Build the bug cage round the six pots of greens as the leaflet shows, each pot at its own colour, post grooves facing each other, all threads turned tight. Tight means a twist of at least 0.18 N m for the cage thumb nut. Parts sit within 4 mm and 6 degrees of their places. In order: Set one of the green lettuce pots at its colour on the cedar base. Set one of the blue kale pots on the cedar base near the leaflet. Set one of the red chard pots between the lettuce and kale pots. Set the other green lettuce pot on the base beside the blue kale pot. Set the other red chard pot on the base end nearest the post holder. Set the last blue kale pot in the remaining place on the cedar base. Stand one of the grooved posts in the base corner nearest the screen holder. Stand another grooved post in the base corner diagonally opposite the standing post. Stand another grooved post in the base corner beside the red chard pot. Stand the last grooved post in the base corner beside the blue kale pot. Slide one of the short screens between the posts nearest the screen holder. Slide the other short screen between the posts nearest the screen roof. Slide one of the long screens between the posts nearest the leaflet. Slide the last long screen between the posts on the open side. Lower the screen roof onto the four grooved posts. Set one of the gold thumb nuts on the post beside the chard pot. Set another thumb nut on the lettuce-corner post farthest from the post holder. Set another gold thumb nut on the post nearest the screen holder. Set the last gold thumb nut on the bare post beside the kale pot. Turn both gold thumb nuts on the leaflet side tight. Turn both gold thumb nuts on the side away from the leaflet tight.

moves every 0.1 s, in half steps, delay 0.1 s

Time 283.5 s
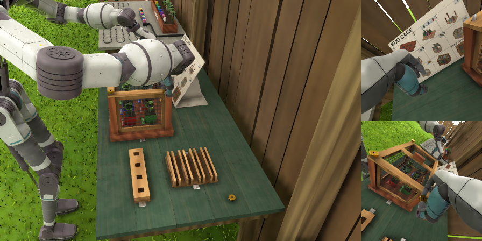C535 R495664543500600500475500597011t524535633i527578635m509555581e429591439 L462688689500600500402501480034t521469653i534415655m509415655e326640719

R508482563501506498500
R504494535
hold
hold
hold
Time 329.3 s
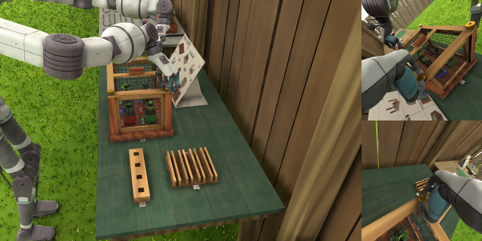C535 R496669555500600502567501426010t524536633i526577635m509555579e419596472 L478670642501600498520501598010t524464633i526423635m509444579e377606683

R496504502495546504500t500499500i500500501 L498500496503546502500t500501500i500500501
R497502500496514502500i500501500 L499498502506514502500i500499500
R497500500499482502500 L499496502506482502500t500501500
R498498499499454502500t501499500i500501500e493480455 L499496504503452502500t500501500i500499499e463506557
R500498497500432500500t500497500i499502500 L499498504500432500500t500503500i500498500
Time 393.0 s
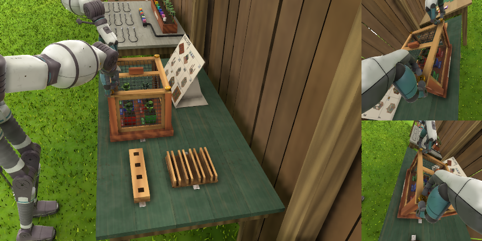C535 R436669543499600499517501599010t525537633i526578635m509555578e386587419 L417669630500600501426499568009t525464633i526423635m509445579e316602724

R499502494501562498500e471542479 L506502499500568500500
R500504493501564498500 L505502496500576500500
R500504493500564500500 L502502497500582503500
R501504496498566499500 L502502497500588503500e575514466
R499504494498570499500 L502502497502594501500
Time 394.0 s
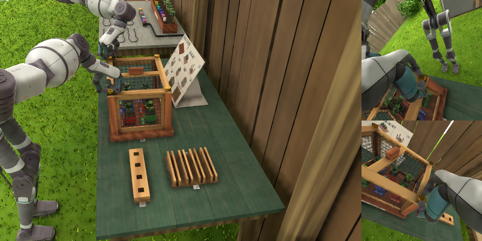C535 R435669542500600502599500510010t525536633i526577635m509555578e388602424 L417668629501600499565500576009t525464633i526423635m509445579e348607709

R500504497496546499500t500501500i500501500 L501502498504542501500t500501500i500501500m500501500
R500504497497516500500t500500499e516504519 L501500498502516501500i500499500m500501500
R502500497498486499500t500499500i500501500 L500500500502488501500t500501500e495494506
R502500497500460500500i500501500 L502498501502462501500t500501500i500499500
R503500500500440500500t500498500i500502500 L502498501500444500500t500503500i500498500
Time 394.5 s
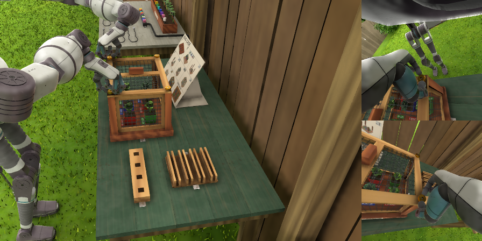C535 R435669542501600501598500482012t526535632i526579635m509555578e394607431 L417669628500600500582499557011t525465633i526422636m509445579e354607705

R503500500500424500500t499495501i499504500 L502500501498426499500t500506500i499494499m500500502e442500539
R503498502503416500500e449456441 L502502504497412500500t499503500i499494499m500500507
R503496502504416501500t499498500i499503500m500499504 L502498504497406500500t499500500m500499509
R502496501504422501500t500501499m500499508 L501500506498404499500i500499500m500500508
R502500501504428501500i500501500m500498509 L499502504498408499500m500500507e415484545
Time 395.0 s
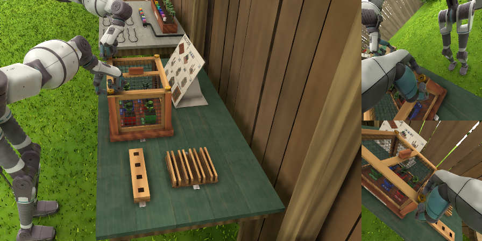C535 R436669542500600499588500548019t525530634i526583635m509555579e383597418 L418668629499600501526499597019t524469633i525415635m509445585e338606715

R503500502504432501500t500501500m500500508 L499500504497412498500m500501505
R504498501504436501500m500500506e502474497 L501500506498418496500
R503498502503438500500m500501504 L499500504498424496500
R505498504503438500500 L499500502497430498500
R504498505502438501500m500500501 L499500502498434499500e462512507
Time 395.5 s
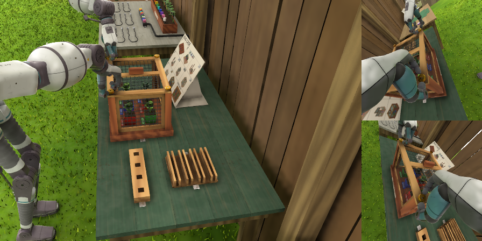C535 R436669542501600500542500591017t525532633i526584635m509554591e382591415 L417668630499600501449498586017t524468633i525415635m509446592e321602724

R502500504502436501500m500500501 L499500502500436497500
R499500504502430501500 L498500503500434497500
R499502504500424503500 L496502502501432498500
R499500504499416502500e553516553 L499502502501432498500
R501498506500410500500 L500500500501428498500
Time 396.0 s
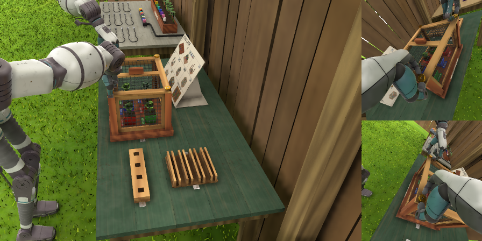C535 R436669543500600500480500598017t525532633i526584635m509554593e389593423 L417668630499600500408499540017t524468633i525415635m509446592e314606724

R498500506500404500500e563512576 L499500502500424500500
R496500505499406502500 L499498502501422498500
R498498503499416502500e554502575 L497500500503426500500
R498502503499430502500t499503500i500497500 L496504499503438500500t500497500i500503500
R499502502497448500500t499505500i500495500 L498502499503452500500t500495500i500505500
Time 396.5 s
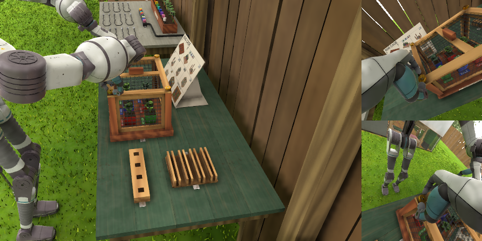C535 R435669544500600501414499551018t525532633i526584635m509554593e403596440 L416668631499600498404499473017t524468633i525415635m509446592e323616718

R499504502497468500500 L498502499503470500500
R500502500497486500500t500503500i500495500 L498502499503486500500t500499500i500505500
Ri500501500 L498502499502496501500t500503500i500504500
Rt500499499i500498499 Li500505500
R500502500500500500500t501501498i501496498m500500496 Lt501500500i500500499
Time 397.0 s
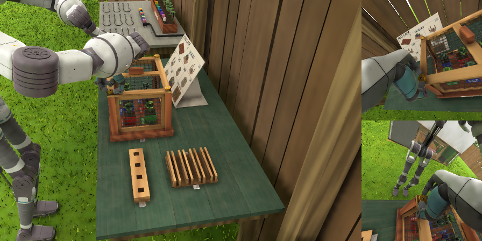C535 R435669544499600500404500527011t524536633i526580636m509554593e408597447 L416669630500600499413500450011t524465633i526422635m509446592e329621714

Rt501504498i501493498 Lt501497499i500501499m500500497
Ri501494498m500500496 Li500501499m500501496
R501500498500506500500t500506499i501493498m500500496 L500500500500506500500t500496499i500503499
R501500498500520500500m500500496e492494484 L503500500500518500500i501504499m500500496
R501500498500538500500m500500496 L503500500500536500500m500500496
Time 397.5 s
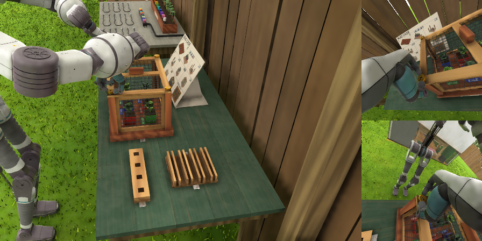C535 R435669544500600500404500528010t524536632i526578635m509554588e408597447 L416669631500600499413500452010t524465633i526422635m509447589e329621714

R504500498500556500500t501506498m500500496 L503502500500552500500t500497499i501504499m500500496e459462529
R505500496500572500500m500500496 L503502500500566500500t500496499m500500496
R504500495500588500500m500500496e446494425 L503500500500574500500i500505499m500500496
R504502495502596501500 L501502498498576499500t501495498i501506498m500500496
R504500495503594500500m500501498e438484425 L503502500498574499500t501494498m500499497
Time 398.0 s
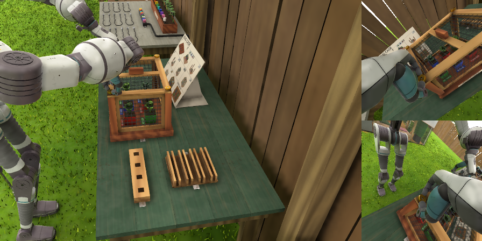C535 R435669544500600498434501575010t523537633i526578635m509555581e399596434 L417669630499600501400499500009t524464633i527423635m509446583e319612721

R504500495503588500500 L503500500497570500500i501507498
R504500495503580500500 L504500498497566500500m500498499
R502500494503574500500 L504502498497564500500m500499499
R501502496501568498500 L503502500499566502500
R501502496501566498500e466514472 L503502500500566500500e524488495
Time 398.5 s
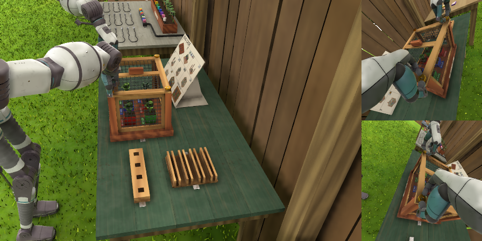C535 R436669543499600499507501600010t524537632i526578635m509556579e386592419 L417669630500600501421500561010t524464633i526424635m509445579e315605724

R499502494501564498500e465534477 L503502500500568500500
R499502494501562498500 L501502498499572502500
R499502494500564500500 L502504497500578503500
R498502496500566500500 L502504497500584503500
R498504496498568499500 L501504496500590503500
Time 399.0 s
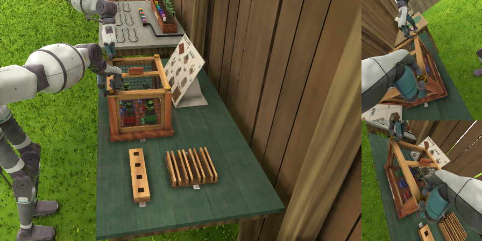C535 R436669543499600500562501578010t524537632i526578635m509556579e380597415 L417669630501600501475500597009t525464633i526424635m509445579e325605721

R498504496498572499500 L499502494500594503500e586514457
R498504496498580499500 L498502496502596501500
R497504498497586498500 L498502496503594502500
R498502499497582498500 L500504497503584502500e575500451
R498502499496572499500t501503499i501496498 L498504499503570502500t500496499i501504498
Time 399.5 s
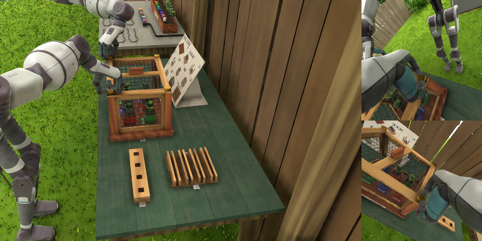C535 R435669542499600501598500519009t524537632i526578635m509556579e385606422 L417669628501600499557500582009t525464633i526424635m509445579e345609710

R498502499496556499500t500501500i500499500 L498502499503552502500t500499500i500501500
R499504502497536500500t500501500i500501500 L498502499503534502500t500501500i500499500
R500500500498506499500t500499500 L500500500503504502500
R503498500498476499500i500501500e490480480 L500500500502476501500t500502500
R503498500498450499500t500499500i500501500 L500498500500454500500i500499500
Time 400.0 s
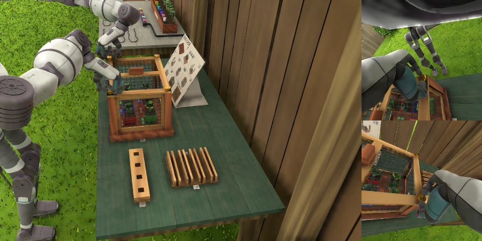C535 R435669542500600501598500479011t524536633i526579635m509556579e392613432 L417669628500600500584500554011t525465633i526422635m509445579e354608704

R503500500500432500500t500496501i499504500 L500498503500438500500t500504501i499496500e452496535
R503500500502420501500t500495501 L501500506500420500500t500505500i499493500m500501505
R503498500503416500500t500497500m500500501e454454444 L502500504500410500500t500502500m500500507
R503496502504418501500t500500499i500502500m500499506 L502500504498406499500m500500507
R503498502504424501500t500501500m500500507 L501500506498404499500m500500507e411484547
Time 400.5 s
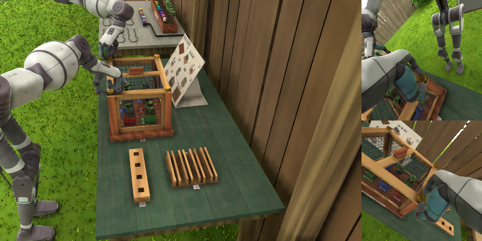C535 R435669542500600499592500540018t524531633i526583635m509556579e383603419 L417668629500600501536499593019t524470633i525416635m509445583e341608713

R503498502504430501500m500500507 L498500506498408499500t500499500m500500506
R503498502504434501500m500500507 L499498504497414498500m500500505
R503500502504438501500m500499506 L499502502497420498500m500500503
R503500502503438500500 L499502502498426499500
R503498502503436500500m500500502e519488514 L499500502498430499500e461486516
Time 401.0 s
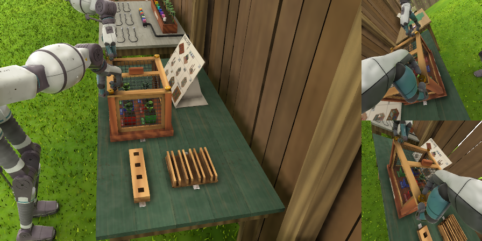C535 R436669543500600500549500587017t524532633i526584635m509554591e380596415 L417668630499600501456499590018t524469633i525415635m509445592e321604723

R502498504502434501500 L498500503500432497500
R502498504502432501500 L499498502500434497500
R501500506502426501500 L496500502500432497500
R499500504500420500500 L497502500500432497500
R499500504499412502500e557514561 L499500502501430498500
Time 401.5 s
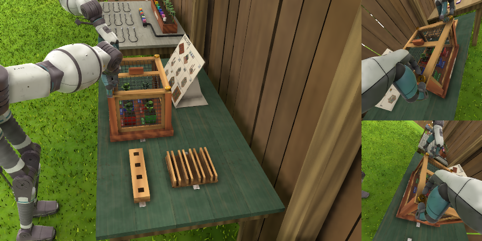C535 R436669543500600500488500599017t524532633i526584635m509554592e387597421 L417668630499600500411499546018t524469633i525415635m509445593e315604725

R499500504499406502500 L499500502500426500500
R498500506500404500500 L499500502500422500500
R496502505499410502500e559506575 L497502498503424500500e554542470
R498500503499422502500t500502500i500499500 L498500499503430500500t500499500i500502500
R499500502497440500500t500505500i500495500 L498500499503444500500t500495500i501505500
